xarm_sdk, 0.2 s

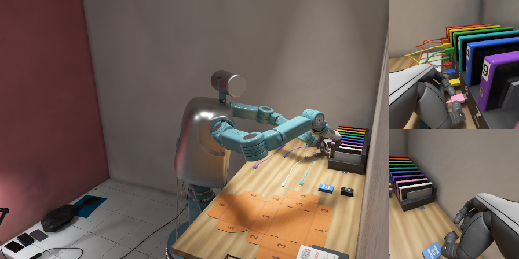R 561 -352 220, 1 37 -93, 100 -4 0, 11, tips 17 28 106, 18 66 108, 6 43 74. L 747 24 14, 56 -24 -79, -42 -91 -2, 4, tips 17 -33 107, 18 -59 109, 7 -45 63. Base. Camera -28 -1631 804, 1 94 -34, 100 -2 -5
right.set_servo_cartesian([561.4, -351.8, 220.0, -179.8, -22.0, 87.3])
right.set_gripper_position(99)
right.move_thumb(17.4, 28.4, 106.4)
right.move_index(17.6, 65.9, 108.1)
right.move_middle(6.3, 43.2, 74.1)
left.set_servo_cartesian([746.6, 24.4, 13.7, -178.4, -37.6, -25.7])
left.set_gripper_position(36)
left.move_thumb(17.4, -33.1, 106.9)
left.move_index(18.5, -59.3, 108.6)
left.move_middle(6.6, -45.1, 62.8)
base.move(0.0, 0.0, 0.0)

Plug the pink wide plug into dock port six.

right.set_servo_cartesian([561.9, -351.8, 219.3, -179.7, -22.1, 87.3])
right.set_gripper_position(100)
right.move_thumb(17.1, 28.3, 106.4)
right.move_index(17.5, 65.8, 108.0)
right.move_middle(6.3, 43.4, 73.9)
left.set_servo_cartesian([749.6, 24.5, 13.7, -178.4, -37.6, -24.6])
left.set_gripper_position(0)
left.move_thumb(22.2, -59.4, 88.0)
left.move_index(24.1, -34.0, 88.6)
left.move_middle(6.6, -44.6, 63.5)
base.move(0.1, 0.1, 0.0)
